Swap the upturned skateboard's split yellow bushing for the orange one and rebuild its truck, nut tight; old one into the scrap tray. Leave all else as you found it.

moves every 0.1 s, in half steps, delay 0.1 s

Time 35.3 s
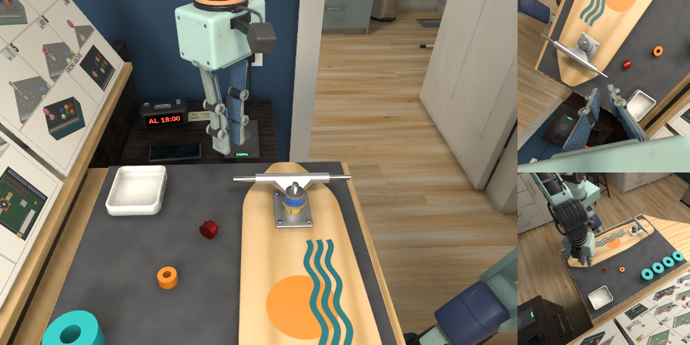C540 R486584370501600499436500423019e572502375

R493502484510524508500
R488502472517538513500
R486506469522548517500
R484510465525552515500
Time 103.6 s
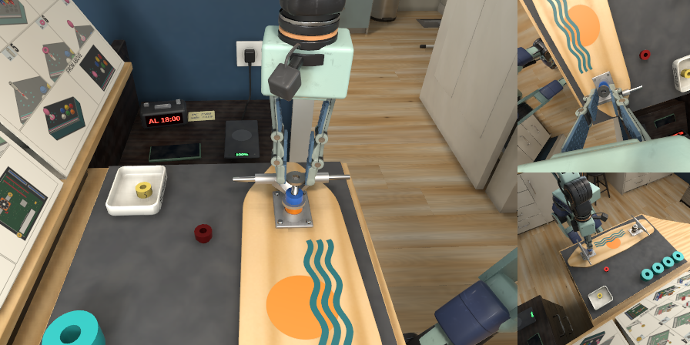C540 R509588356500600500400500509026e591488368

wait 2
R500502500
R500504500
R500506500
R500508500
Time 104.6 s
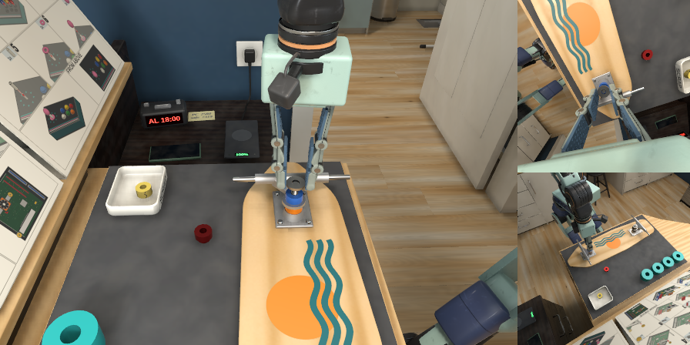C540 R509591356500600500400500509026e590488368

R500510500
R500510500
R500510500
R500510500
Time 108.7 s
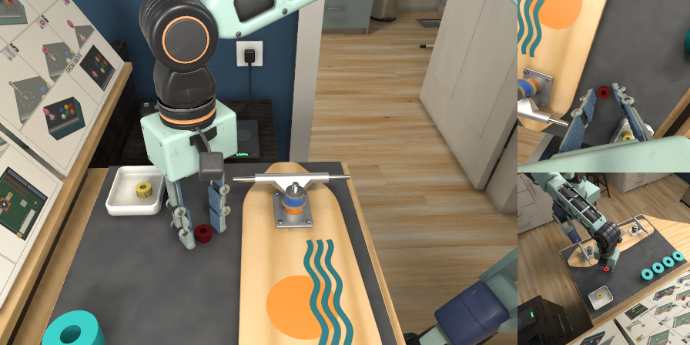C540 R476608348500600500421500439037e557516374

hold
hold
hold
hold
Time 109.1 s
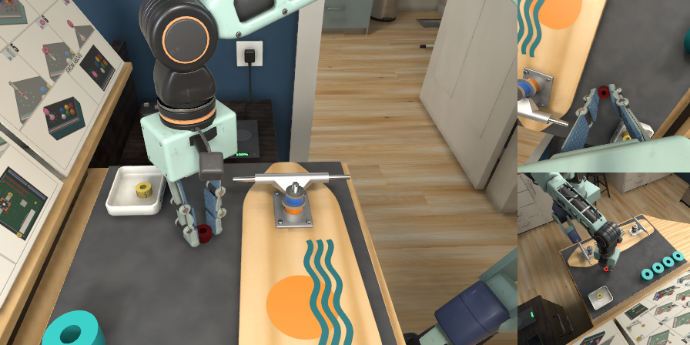C540 R476608348500600500421500439025e557516374

R500500500500500500493
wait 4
R500478500500496500500
R500452500500492500500
R503426501500488500500
R511412503500480500500
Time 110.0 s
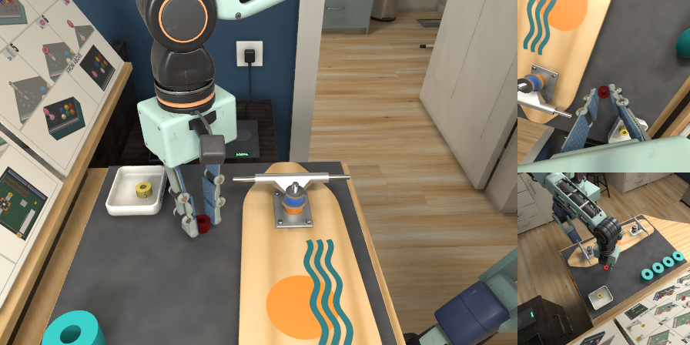C540 R476599348500600500425500434025e559513373

R536414509500462500500e542466512
R563432516500444500500e562464530
R586462523500432500500e577466543
R599486525499424498500
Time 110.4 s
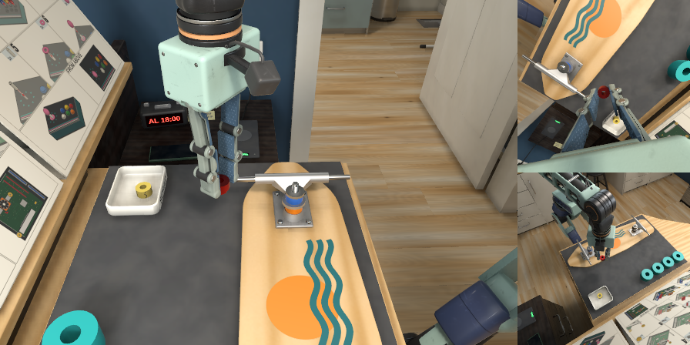C540 R489584351499600500455500411025e572504378

R601498526501426497500
R595504523501432497500
R568512516501454497500
R536522509498476497500
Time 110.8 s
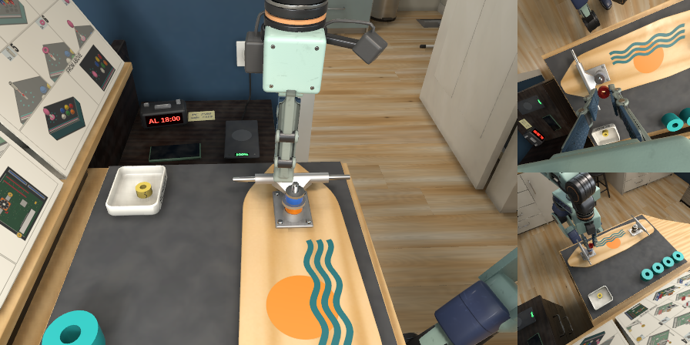C540 R508585355499600501501501400025e590500386

R511518503498490497500
hold
R500500500
hold
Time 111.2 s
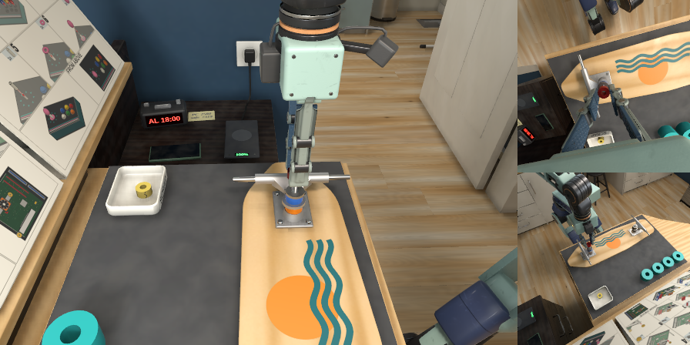C540 R509587356500600500506500400025e590501387

hold
R500502500
R500504500
R500506500
R500508500500498500500
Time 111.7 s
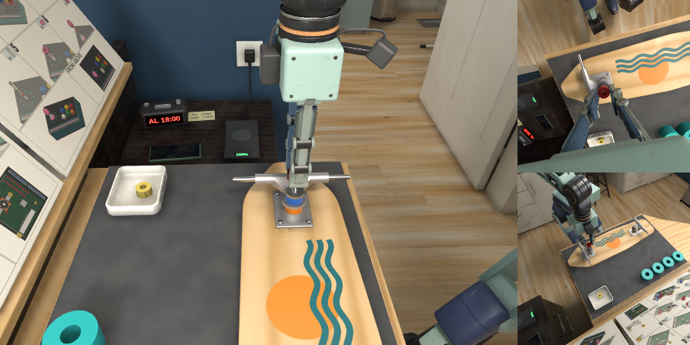C540 R509588356500600500505500400025e590502387

R500508500
R500510500
R502510499
R500510500
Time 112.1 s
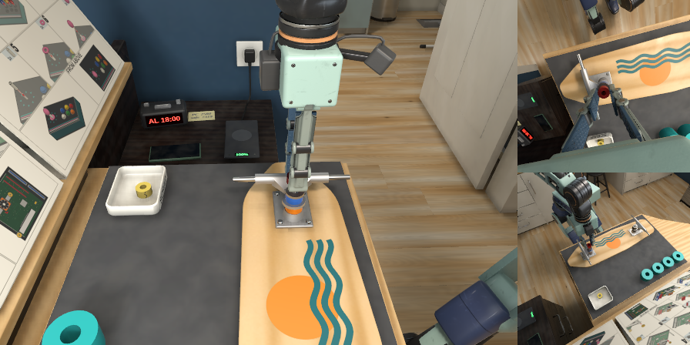C540 R509590356500600500506500400025e589502388

R500506500
hold
R500500500
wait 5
R500500500500546500500
R500502500500592500500
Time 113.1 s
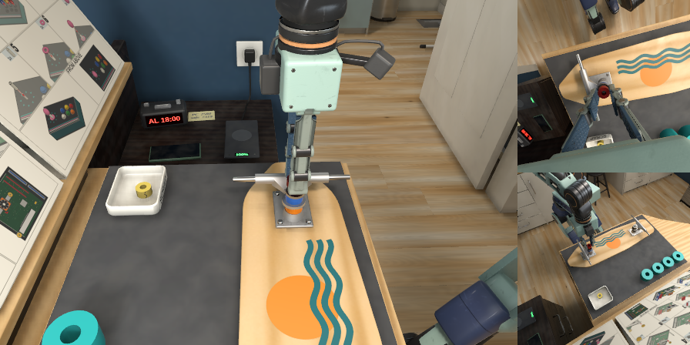C540 R509590356500600500501500400025e589501386

R500502500500604500500
R500502500500608500500
R500502500500608500500e502468457
R500502500500606500500
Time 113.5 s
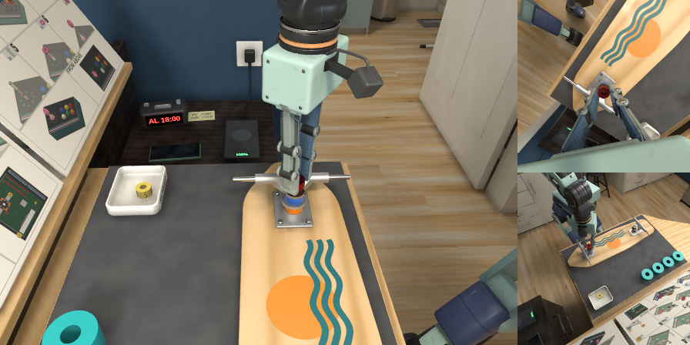C540 R509590356500600500436499423025e590494379

R500502500500606500500
R500502500500606500500
R500502500499610498500e497482460
R500502500499606498500
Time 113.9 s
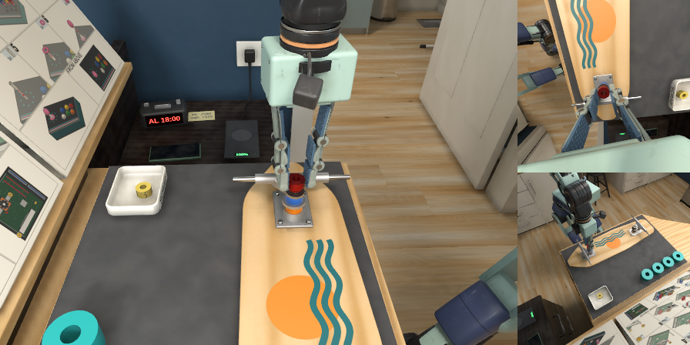C540 R509591356499600500400499493025e591488369

R500502500502606499500
R500502500502608499500
R500502500499606498500e495492475
R500502500499606498500
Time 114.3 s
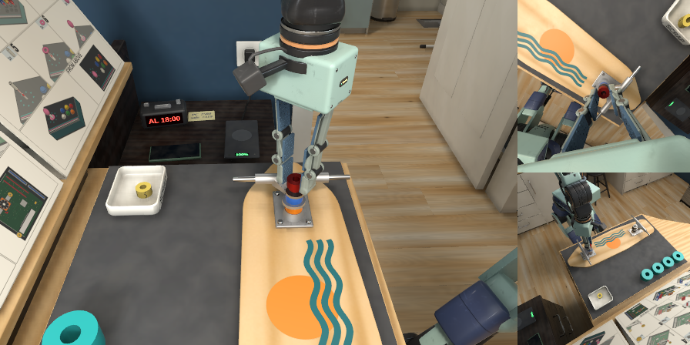C540 R509591356499600500434500575025e590484359

R500502500499610498500
R499502498500608500500
R499502498500608500500
R500502500500608500500e495496484
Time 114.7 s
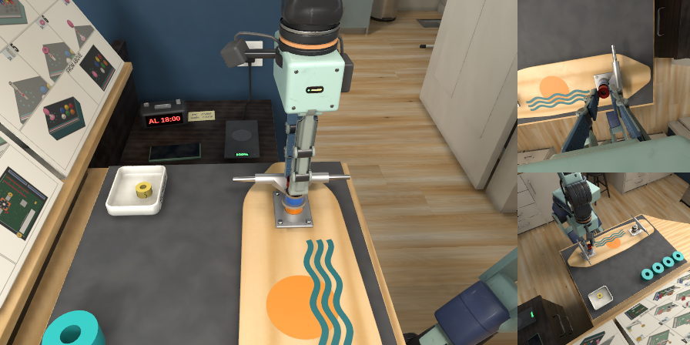C540 R509591356500600500509500600025e589483353

R500502500500608500500
R500502500497608499500
R499502498500608500500
R499502498500608500500
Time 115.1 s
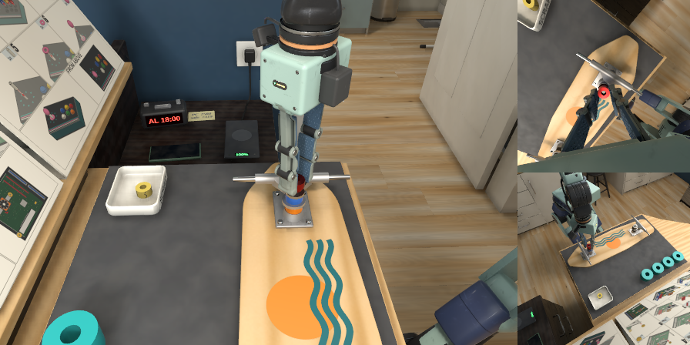C540 R509591356500600500572500569025e588482350

R499502498500608500500
R499502498500608500500e498500489
R499502498500608500500
R500502500498608501500
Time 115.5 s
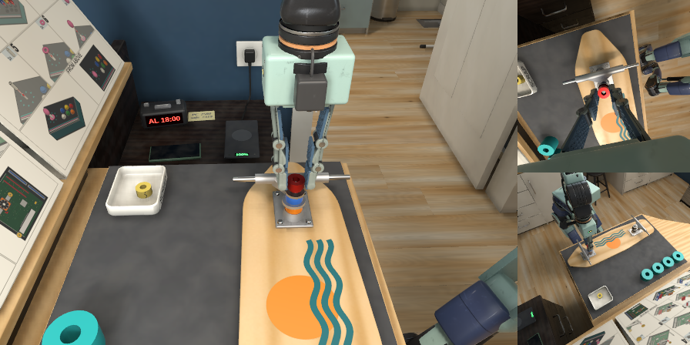C540 R509591356500600500599500485025e587482346

R499502498498610501500
R499502498500608500500
R499502498500606500500
R499502498500602500500
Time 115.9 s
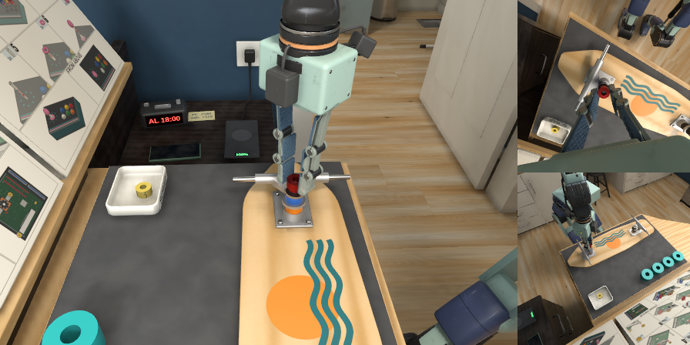C540 R509591356500600500556500417025e587481342

R499502498500574500500
R499502498499542498500e498500504
R499502498499530498500
R499502498498526501500
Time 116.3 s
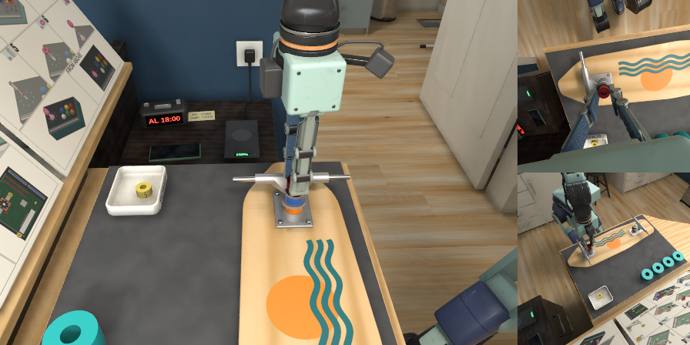C540 R509591356500600500512500401025e587481341

R499502498498526501500
R499504498500526500500e492500475
R499504498499526498500e484502449
R499504498500524500500e484504442
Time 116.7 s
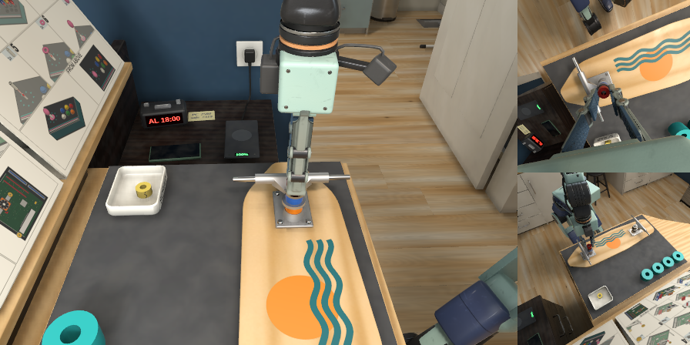C540 R509591356500600500489500401025e585481336

R499502498500516500500
R499502498500508500510e493502481
R499502498500504500500e494502485
R499502498500492500500e497502490
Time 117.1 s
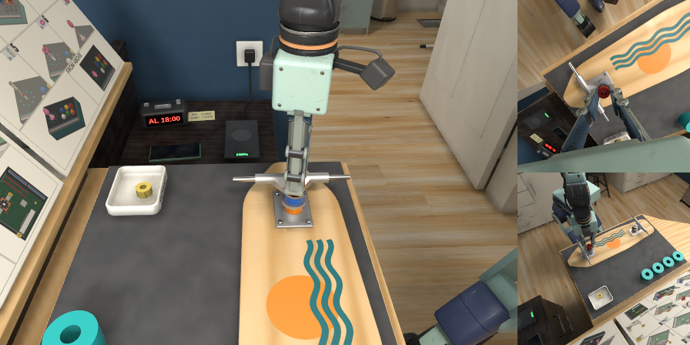C540 R509591356500600500478500402028e584481331

R501500502500452500500
R501500502500412500500
R500500500500394500500
R500500500501392502500
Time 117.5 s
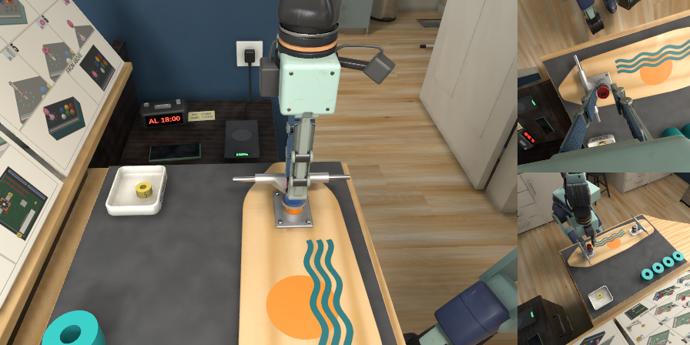C540 R509591356500600500523500403035e584481331

R500500500501394502500
R500500500500394500500
R498500501500392500500
R501500502500392500500
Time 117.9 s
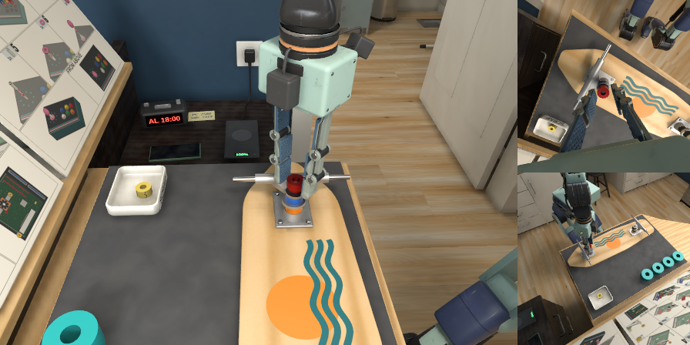C540 R509591356500600500586500450035e585481334

R500500500500392500500
R500500500500392500500
R500500500500392500500
R500500500500394500500
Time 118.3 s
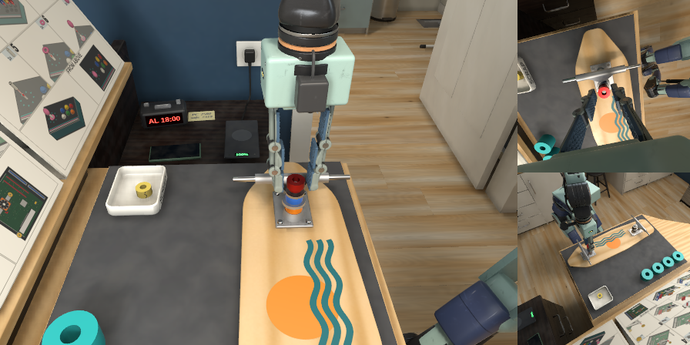C540 R509591356500600500596500528035e585481336

R500500500500392500500
R501500502500394500500
R500500500500392500500
R500500500501392502500
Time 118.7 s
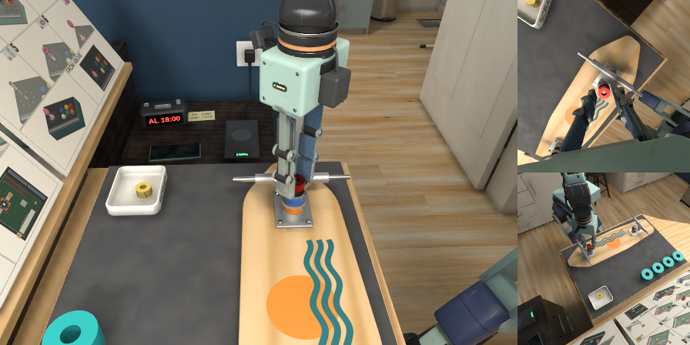C540 R509591356500600500546500589035e586481339

R500500500501392502500e506500518
R500500500500392500500
R500500500500392500500
R500500500500392500500
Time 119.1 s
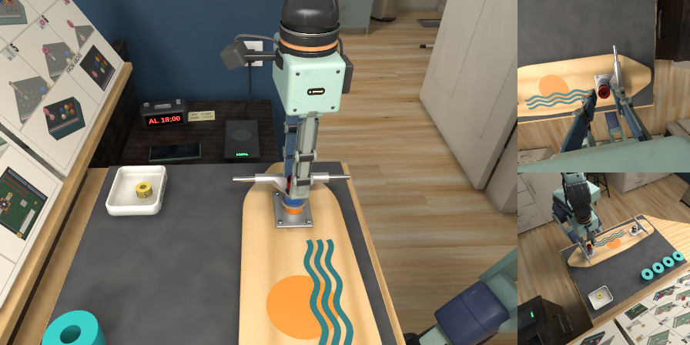C540 R509591356500600500466500594035e587481342

R500500500500392500500
R500500500500392500500
R500500500501392502500
R500500500501392502500
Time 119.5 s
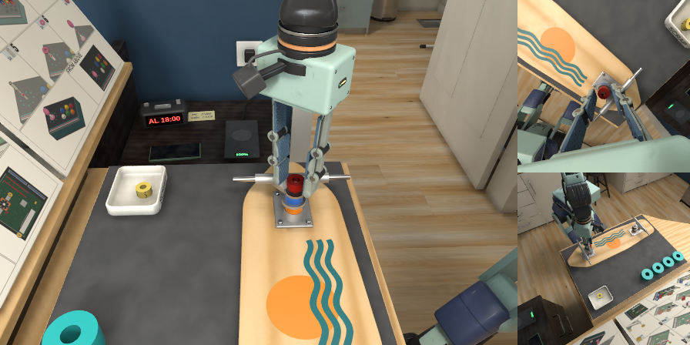C540 R509591356500600500408500540035e587481345

R500500500500394500500
R500500500500394500500
R500500500500392500500
R500500500500392500500e504502523
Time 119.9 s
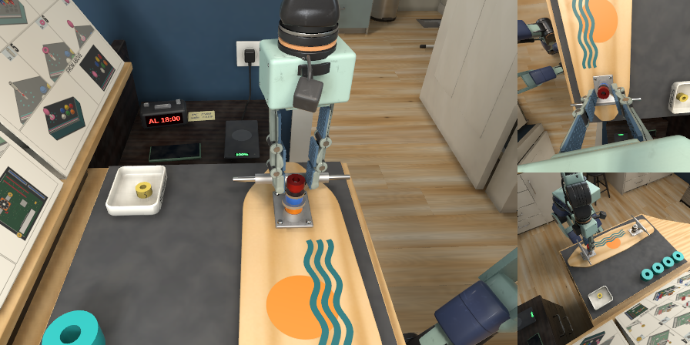C540 R509591356500600500408500461035e588482348

R500500500501394502500
R501500502501400502500
R500500500500424500500
R500500500500450500500
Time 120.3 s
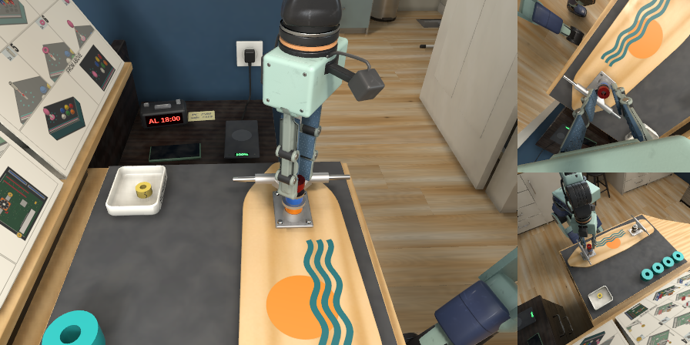C540 R509591356500600500461500408035e588482352

R500500500500460500500
R502502499500460500500e503510536
R500502500500462500483e506522573
R499500503500472500500e508524568
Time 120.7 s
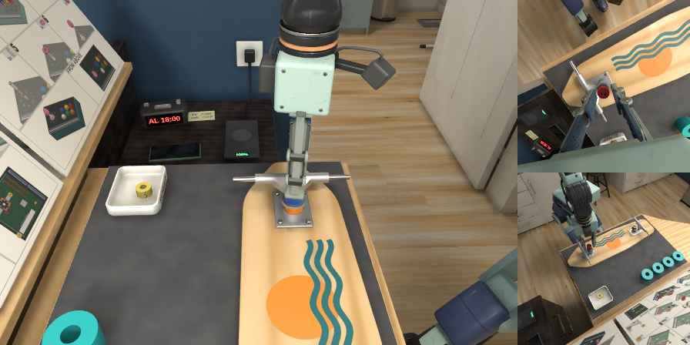C540 R509591355500600500489500401035e589483355

R498498501500488500500
R499498498500496500500
hold
hold
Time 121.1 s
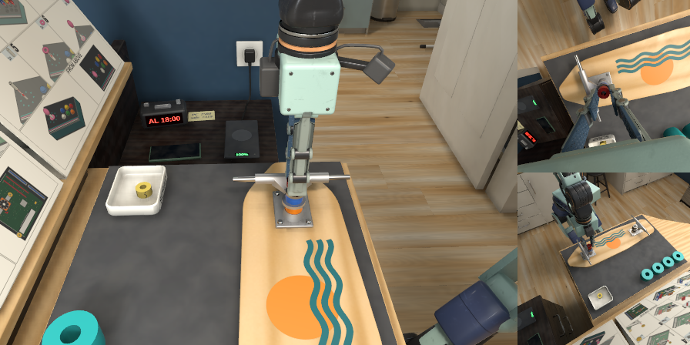C540 R509591356500600500502500400025e590486364

R500498500500500500492
hold
hold
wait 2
Re502502508
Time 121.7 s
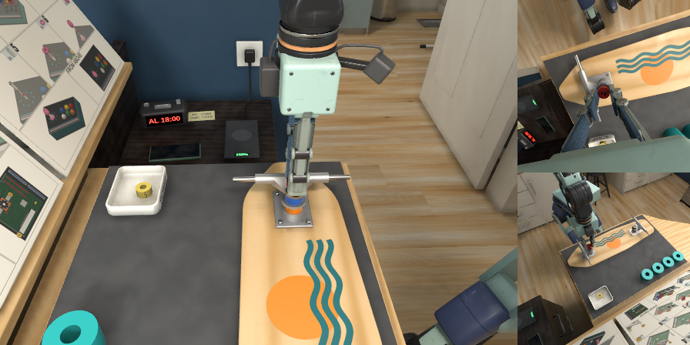C540 R509591356500600500502500400024e590486363

hold
hold
R500496500498546501500e502500503
R500498500498590501500
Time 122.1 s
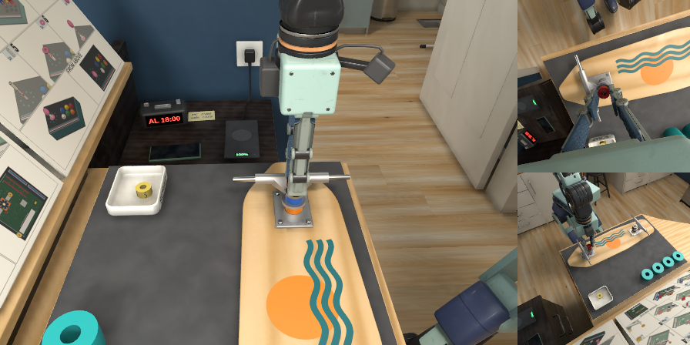C540 R509591356500600500489500401024e590487365

R500498500500606500500
R500498500500606500500
R500498500500606500500
R500498500500606500500
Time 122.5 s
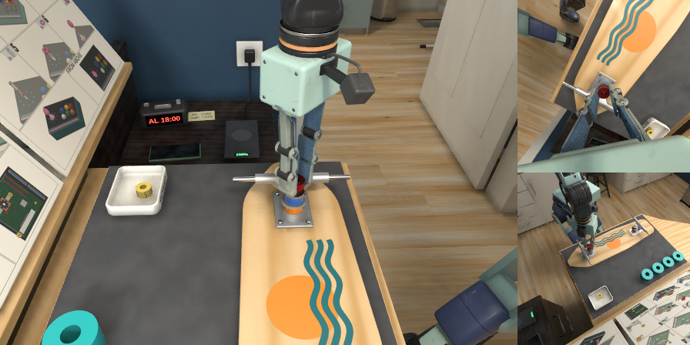C540 R509591356500600500427500431024e590485360

R500498500500608500500
R499498498500608500500
R499498498500606500500
R499498498500606500500
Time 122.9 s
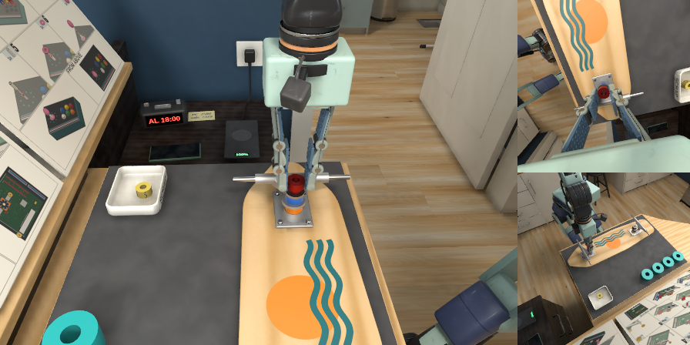C540 R509591356500600500400500506024e589483353

R500498500499606498500
R500498500499606498500
R499498498500606500500
R499498498500606500500
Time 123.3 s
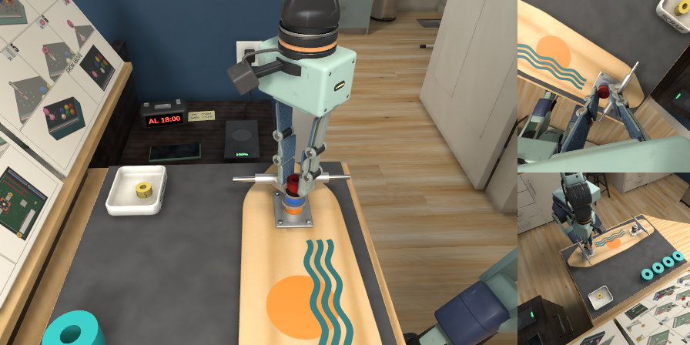C540 R509591356500600500444500583024e588482348

R499498498498606501500
R499498498498608501500
R499498498500606500500e499498494
R499498498500606500500
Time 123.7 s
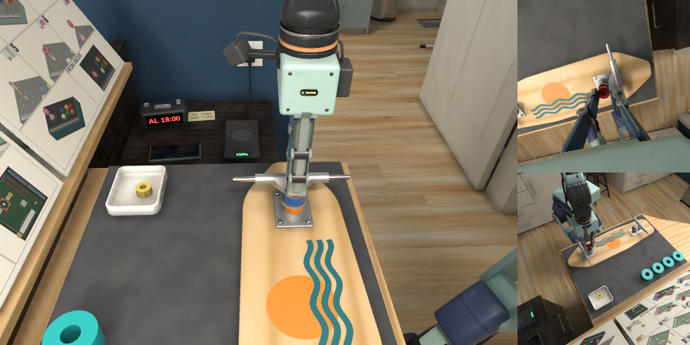C540 R509591356500600501521500598024e587481345

R500498500498608501500
R499498498498608501504
R499498498500610500500
R499498498500608500500
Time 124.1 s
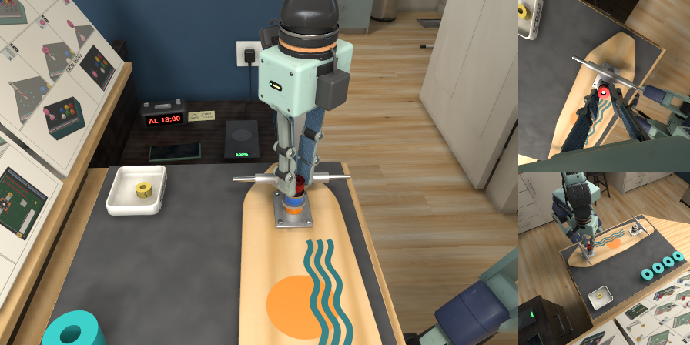C540 R509591356500600500586500551024e586481342

R500498500498606501500
R500498500498608501500
R499498498500608500500
R499498498500608500500
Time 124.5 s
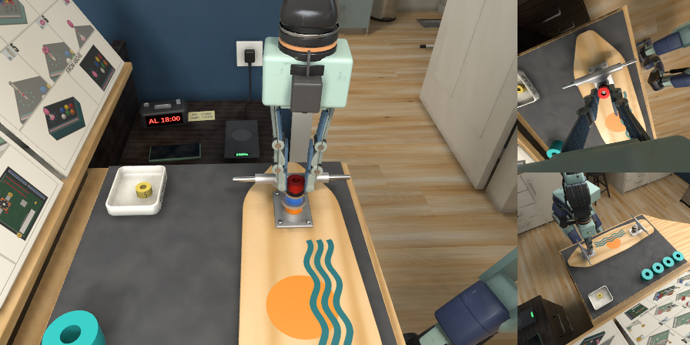C540 R509591356500600500599500483024e586481340

R499498498500606500500
R500498500500608500500e499500494
R500498500500606500500
R500498500500602500500
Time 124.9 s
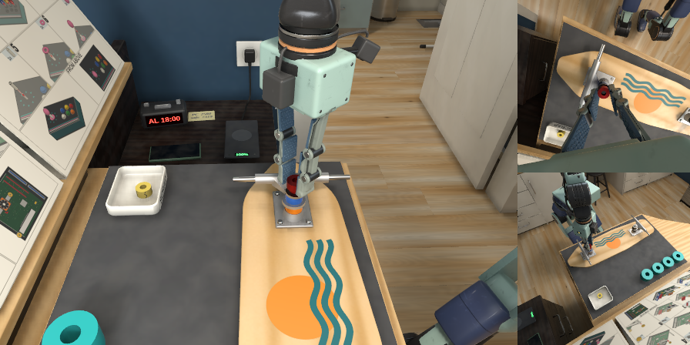C540 R509591356500600500555500417024e585481337

R499498498500578500500
R499498498498552501500
R499498498498538501500
R499498498500536500500
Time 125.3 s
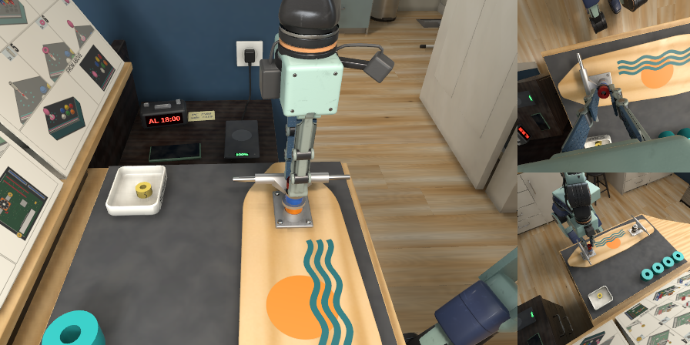C540 R509591356500600500502500400024e585481335

R499500498500536500500
R499500498500532500500e494502478
R499498498500520500500e493504472
R499498498500508500511
